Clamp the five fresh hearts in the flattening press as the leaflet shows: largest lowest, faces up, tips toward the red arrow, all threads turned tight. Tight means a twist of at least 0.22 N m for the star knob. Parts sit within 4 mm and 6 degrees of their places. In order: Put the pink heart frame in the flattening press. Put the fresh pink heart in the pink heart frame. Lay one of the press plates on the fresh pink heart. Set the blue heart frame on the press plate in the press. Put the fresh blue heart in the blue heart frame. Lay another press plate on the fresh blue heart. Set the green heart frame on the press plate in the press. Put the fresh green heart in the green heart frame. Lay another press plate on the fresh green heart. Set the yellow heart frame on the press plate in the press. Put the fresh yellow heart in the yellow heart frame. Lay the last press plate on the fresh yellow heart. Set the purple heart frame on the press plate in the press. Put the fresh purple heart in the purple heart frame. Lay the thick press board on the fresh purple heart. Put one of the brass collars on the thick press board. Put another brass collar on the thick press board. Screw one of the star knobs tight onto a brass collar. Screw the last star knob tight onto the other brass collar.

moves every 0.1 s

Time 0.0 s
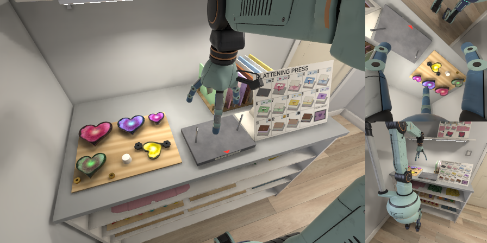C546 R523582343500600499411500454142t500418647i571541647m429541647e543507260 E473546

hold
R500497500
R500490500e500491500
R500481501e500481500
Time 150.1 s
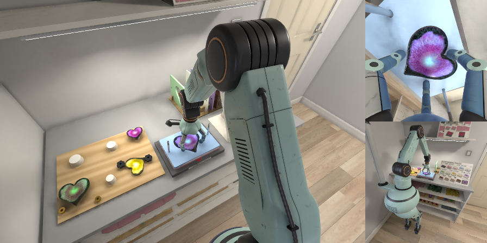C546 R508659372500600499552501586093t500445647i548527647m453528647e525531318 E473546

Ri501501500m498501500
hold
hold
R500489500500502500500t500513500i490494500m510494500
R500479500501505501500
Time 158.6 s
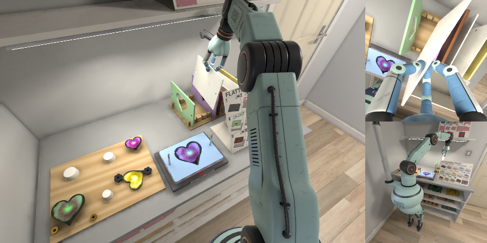C546 R532595427476596511591518536000t500490646i504505645m494505643e544544334 E473546

R489463477494511521500t500525484
R500481475495513518500
R514498480496516515500
R519505487497515511500
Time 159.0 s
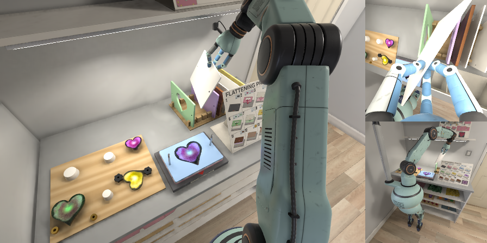C546 R532588419457589512589541518000t500490646i504505645m494505643e549533325 E473546

R516505492498511507500
R508503496498505503500
hold
R500500500500500500500
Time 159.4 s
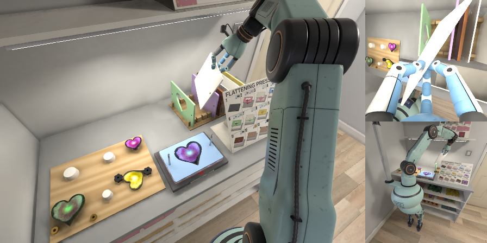C546 R536590416453587515588547508000t500490646i504505645m494505644e551531321 E473546

hold
hold
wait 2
B499501500
B496506500
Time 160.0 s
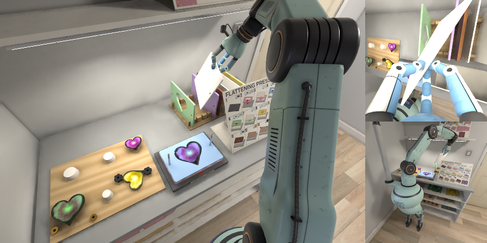C546 R536590416453587515588547508000t500490646i504505645m494505644e551530321 E473546

B491512500
B487517500
B484522500
B480527500
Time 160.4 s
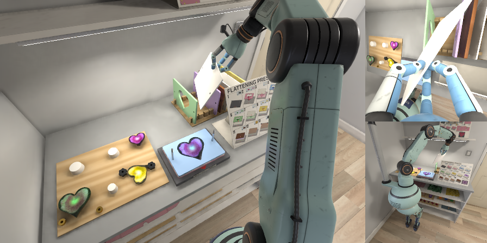C546 R536590416453587515588547508000t500490646i504505645m494505644e550531320 E473546

B478531500
B476533500
B475534501
B474535501
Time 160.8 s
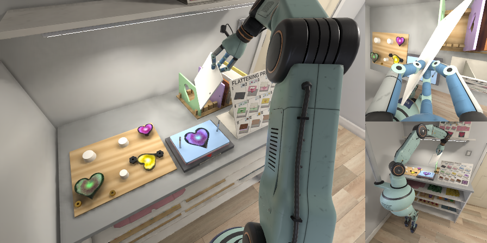C546 R536590416453587515588547508000t500490646i504505645m494505644e551530321 E473546

B475534500
B477532500
B479530500
B481526500
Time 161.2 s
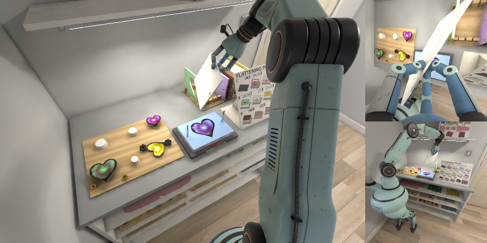C546 R536589416453587515588547508000t500490646i504505645m494505644e551530322 E473546

B484521500
B488516500
B493511500
B497505500
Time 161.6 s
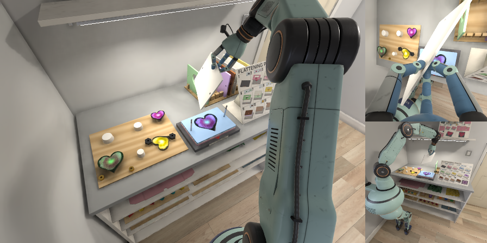C546 R536589416453587515588547508000t500490646i504505645m494505644e551530321 E473546

hold
hold
hold
hold
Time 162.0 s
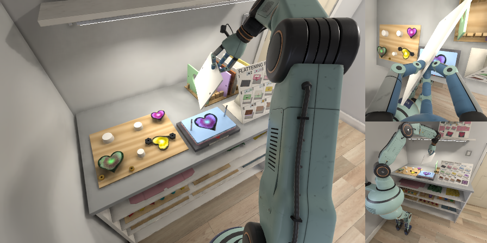C546 R536590416453587515588547508000t500490646i504505645m494505644e551530321 E473546

hold
hold
hold
R501504496501503504500
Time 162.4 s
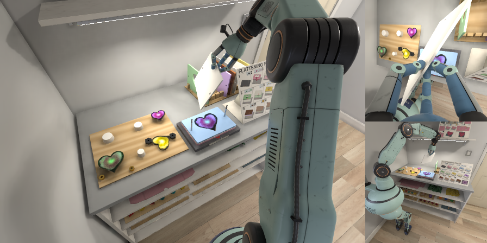C546 R536590416452586515588547507000t500490646i504505645m494505644e551530321 E473546

R502510492501507508500
R503516488502511512500
R504520486503514516500
R505522484503516517500
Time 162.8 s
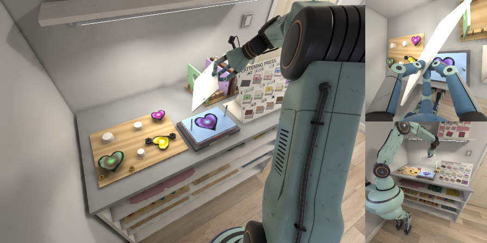C546 R537598411440575528577564494000t500490646i504505645m494505644e553525314 E473546

R505522484503516517500
R504523484505516517500
R503524484506515516500t500525483
R503524483507515516500
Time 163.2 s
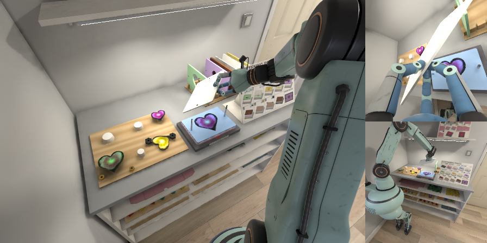C546 R538607405432555549555582484000t500490646i504505645m494505644e555521309 E473546

R503523483508516516500
R503523484508516515500
R503524484509515515500
R502524484511515514500
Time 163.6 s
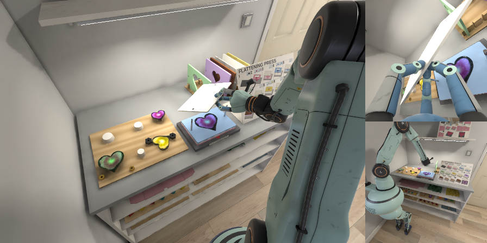C546 R539617398437532570531594485000t500490646i504505645m494505644e558523311 E473546

R502524485512516514500
R502524485512516513500
R502524485513516512500
R501524485514516512500
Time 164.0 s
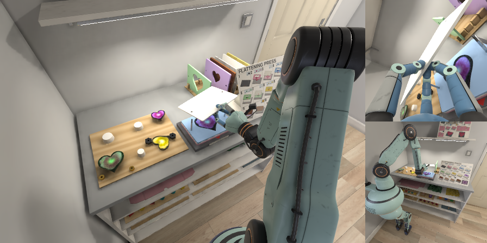C546 R540627392453507588511599498000t500490646i504505645m494505643e561534324 E473546

R501525487513515511500
R501526490509510507500
R500524494506505504500
R500514498503502502500
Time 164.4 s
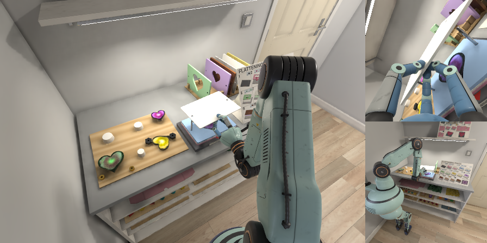C546 R541637388465493593503600508000t500490646i504505645m494505643e560554339 E473546

hold
R500500500
hold
R500501500
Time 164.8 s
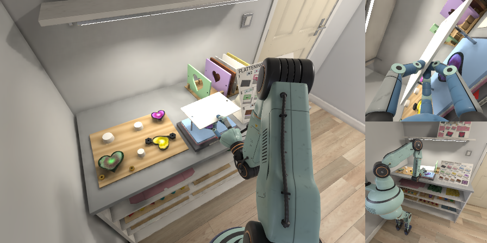C546 R541638388465493593502600508000t500490646i504505645m494505643e560556340 E473546

R498506500501502502500
R497512500501504503500
R498511500501504503500
R499507500
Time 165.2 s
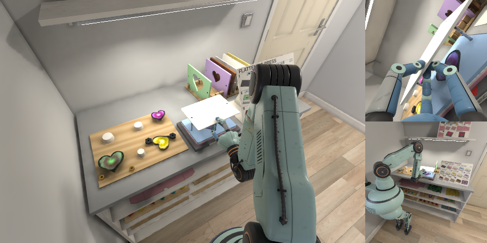C546 R541641388469491595500600509000t500490646i504505645m494505643e557561343 E473546

R500504499501501501500
R500503499
R499504500
R499505500
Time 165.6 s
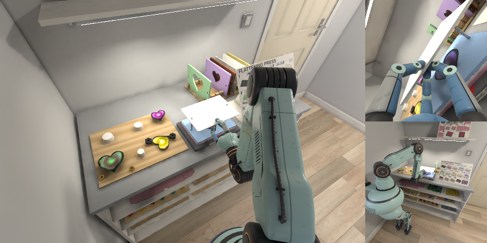C546 R541644388470490595499600510000t500490646i504505645m494505643e557564344 E473546

R500503500
hold
hold
R500500501
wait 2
R499500500
R499500499
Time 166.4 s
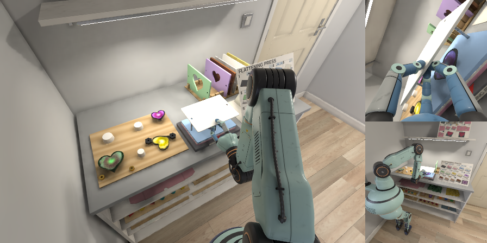C546 R541644388470490595499599510000t500490646i504505645m494505643e557565345 E473546

R499500498
R500500498
R501500499
R502500500
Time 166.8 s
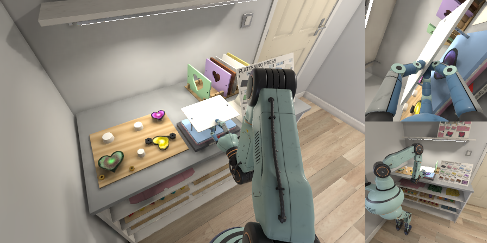C546 R541644387470490595499600510000t500490646i504505645m494505643e557565345 E473546

R502500501
R501500502
R499499502
R498499501
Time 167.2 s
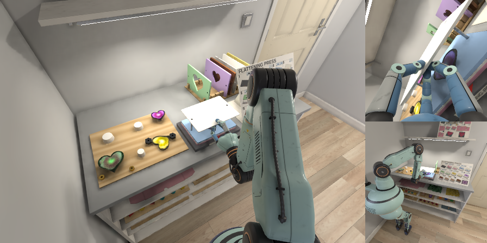C546 R541644388470491595499600510000t500490646i504505645m494505643e557565345 E473546

R498500500
hold
R500499500
hold
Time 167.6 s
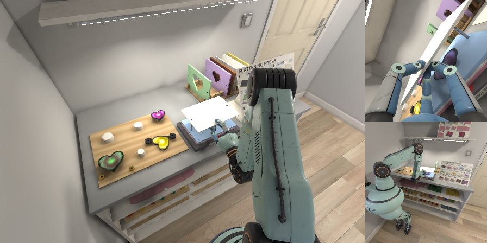C546 R541644388470491595499600510000t500490646i504505645m494505643e557565345 E473546

hold
R500500500
hold
R500501500500500500500
R500505499496500498500
R501511499492500496500
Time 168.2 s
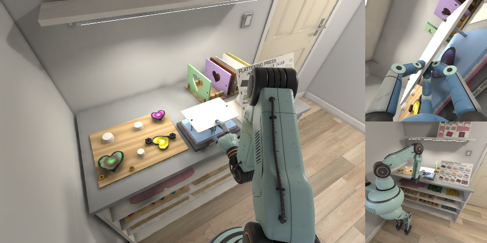C546 R541645388470494595500600507000t500490646i504505645m494505643e557564344 E473546

R501517500490500495500
R500522501490500495500
R500519501493500496500
R500512500
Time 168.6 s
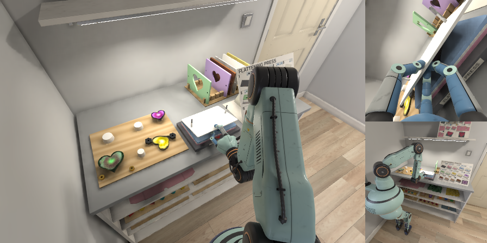C546 R541655388470509595508599493000t500490646i504505645m494505643e557563344 E473546

R499505500
hold
hold
R500500500
R500500500500500500500t500519488i478485481m520487484
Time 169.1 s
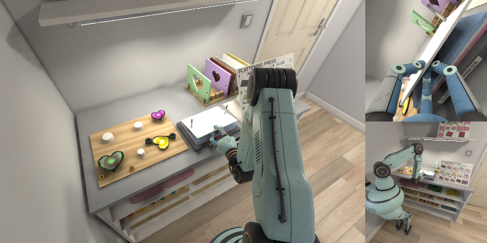C546 R541656388470509595508599493000t500490646i504505645m494505643e557564344 E473546

R501500499t500507497i492494495m507495496
R501499497t500499500i501500500m499500500
R502500495t500497500i503502500m497502500
R503502492t500495500i504502500m496502500
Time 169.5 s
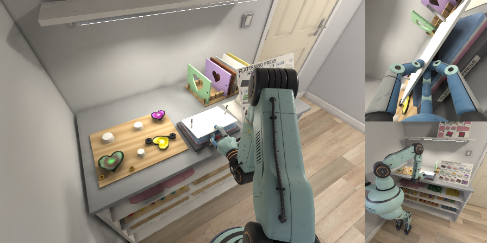C546 R542656386470509595508599493006t500487646i506507646m492507644e558564344 E473546

R504503489t500489500i511505500m492504501
R505503488t500491500i514505500m491504502
R506502485i514504500m490504502
R506500485500499499500t500499500i508502500m491502502
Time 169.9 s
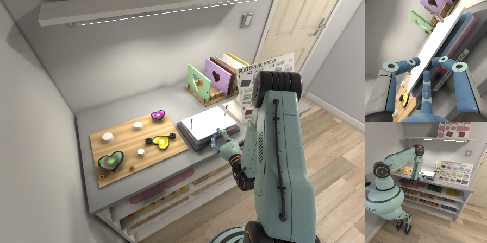C546 R544657380470509595508599493028t500478646i520512646m482512646e561567345 E473546

R503492497498495493500i501500500
R497485514497490486500m499500500
R492481530496485480500i498499501m502499500
R488478541494481476500
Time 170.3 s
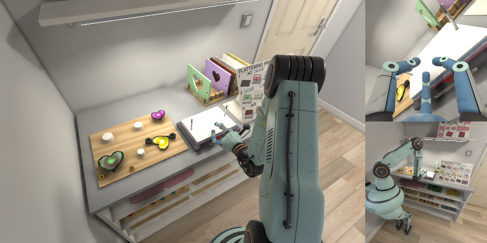C546 R542652386460519590528596492029t500478646i520511646m479512647e563553338 E473546

R487476544493479473500
R487476544493478471500
R488476543493479471500
R489477541493481473500
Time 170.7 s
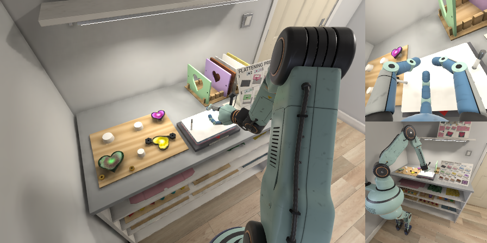C546 R535641407447550568570572501028t500478646i519511647m481511647e556535325 E473546

R489480537494482475500
R491483532495484478500
R492484529496487481500
R491486526496488483500
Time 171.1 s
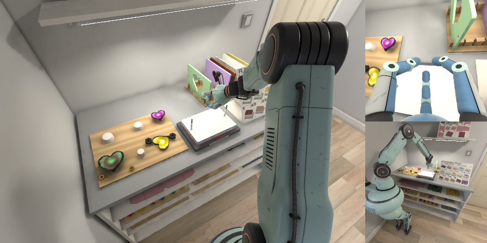C546 R532635420452569554586550514028t500478646i519511647m481511647e550532323 E473546

R491487525496488483500
R491487525496487483500
R490487527496486483500
R490486530496486482500
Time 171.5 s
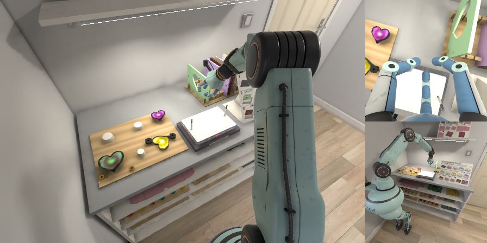C546 R527629433463585538591525532028t500478646i519511647m481511647e546538329 E473546

R490486530497487482500
R490486528497489483500
R491488524497490486500
R493490520498492489500
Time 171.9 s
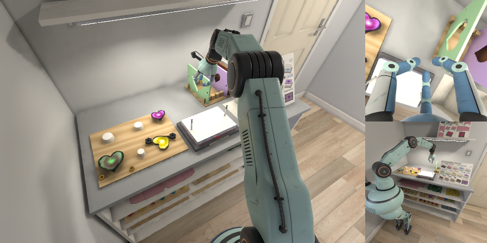C546 R524623444479593529588506546028t500478646i519511647m481511647e540551338 E473546

R495492515499494492500
R497495510500496494500
R498497505500498497500
R499499502
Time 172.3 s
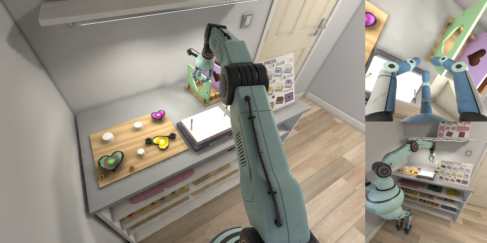C546 R523621447484595527586500551028t500478646i519511647m481511647e538561344 E473546

hold
hold
hold
B505495500
B513487500
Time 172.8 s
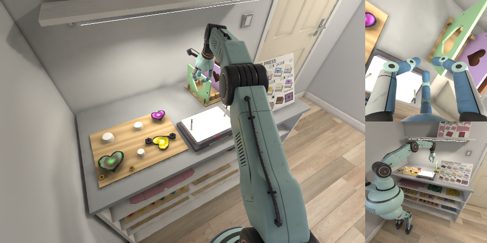C546 R523621448484595527586500551028t500478646i519511647m481511647e538562345 E473546

B520479500
B525474500
B527472500
B526473500
